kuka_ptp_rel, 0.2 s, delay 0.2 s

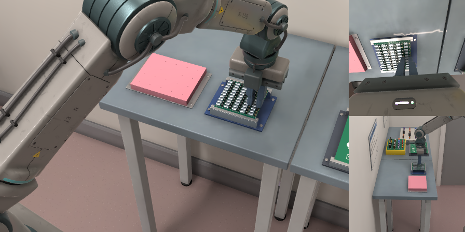R joints 25 48 13 81 -12 53 -18, 634 -179 844, 0 0 -100, 15 -99 0, 9. Torso joints 474. Camera -48 -481 1651, 52 40 -76, 56 -83 -5

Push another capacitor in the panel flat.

PTP_REL {A1 0.40, A2 -1.09, A3 0.07, A4 1.16, A5 0.13, A6 -0.11, A7 -0.24}
GRIP(9.6)
